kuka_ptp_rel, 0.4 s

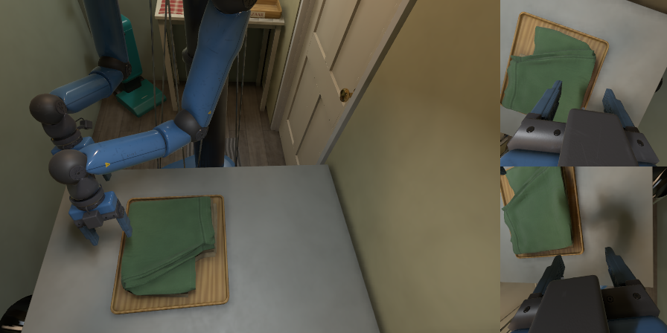R joints -20 2 111 18 -97 -12, 450 -13 195, 15 37 -92, 61 -76 -21, 74. L joints -16 17 95 -21 -105 53, 550 162 205, 17 32 -93, 70 -70 -11, 74. Torso joints 785. Base. Camera 638 539 937, -53 -20 -82, -49 86 10

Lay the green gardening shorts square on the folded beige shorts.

R: PTP_REL {A1 -1.19, A2 -3.73, A3 9.28, A4 -8.64, A5 -2.87, A6 2.33}
R: GRIP(82.9)
L: PTP_REL {A1 0.76, A2 -8.07, A3 16.55, A4 1.72, A5 -3.27, A6 -0.13}
L: GRIP(83.3)
